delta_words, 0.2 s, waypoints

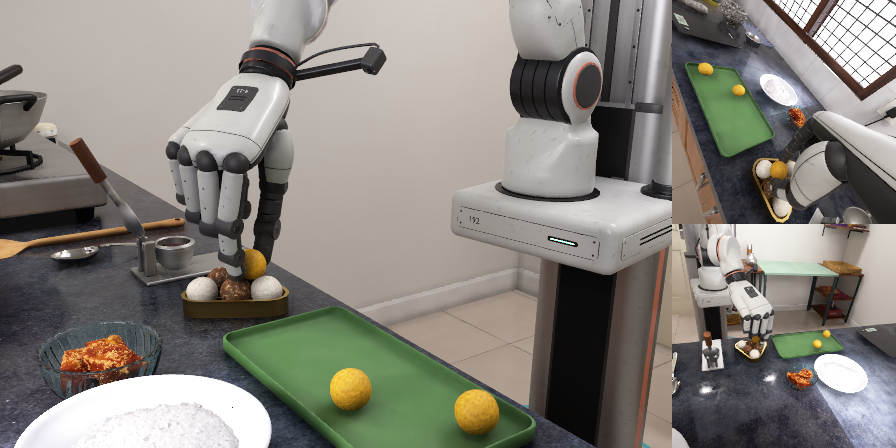R -94 248 735, -1 100 0, -44 0 -90, 15, tips 21 40 177, 22 91 179, 9 62 94, -14 59 84, -31 58 76. Camera 309, 0 28 96, 100 0 0

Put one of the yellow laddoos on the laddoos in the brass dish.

R right 1 down 2 away 1 tipaway 0 open 1t500499500i500500500m500500500r500500500l501500501
